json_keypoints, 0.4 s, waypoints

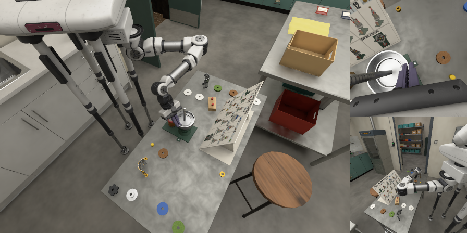R 463 -392 153, 34 -38 -86, -74 -67 0, 4. Base. Camera 477 -847 928, -3 54 -84, 100 -2 -5
{"arm": {"points": [421.4, -346.9, 256.3, 471.5, -384.0, 153.1, 454.0, -399.8, 153.0]}, "base": [0.0, 0.0, 0.000]}

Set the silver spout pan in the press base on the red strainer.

{"arm": {"points": [420.9, -346.8, 219.5, 470.2, -384.9, 116.4, 455.3, -398.3, 116.2]}, "base": [-0.6, 0.2, 0.000]}
